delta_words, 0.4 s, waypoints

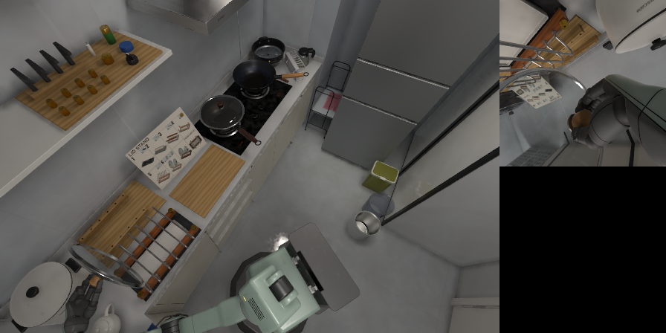R -614 978 65, 39 -26 88, -76 46 47, 27, tips 19 32 148, 31 76 149, 9 79 150, -14 52 68. Base. Camera 2106, -3 87 50, 100 3 0

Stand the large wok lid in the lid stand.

R left 2 down 7 away 21 tipaway 3 cw 2 close 15t500533489i497483494m499481491r500500500 B500500500
